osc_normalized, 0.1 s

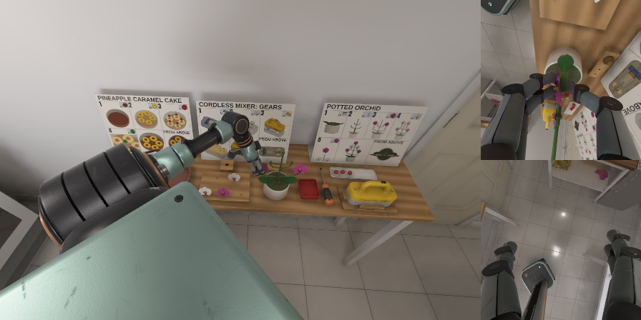R 379 -495 641, 35 -30 -89, -45 -89 12, 126, tips 0 -75 146, 12 74 147, -12 74 147. L 492 410 165, 27 -30 -91, 61 79 -7, 12, tips 0 15 144, 12 -14 146, -12 -14 146. Base. Head 50 50. Camera 100 59 833, 41 50 -77, 77 -64 0

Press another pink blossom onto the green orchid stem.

[0.000, 0.000, 0.000, 0.000, 0.000, 0.000, -1.00, 0.000, 0.000, 0.000, 0.000, 0.000, 0.000, 0.000, 0.000, 0.000, 0.004, -0.001, 0.013, 0.000, 0.000, 0.000, 1.00, 0.000, 0.000, 0.000, 0.000, 0.000, 0.000, 0.000, 0.000, 0.000, 0.000, 0.000, 0.000, 0.000, 0.000]
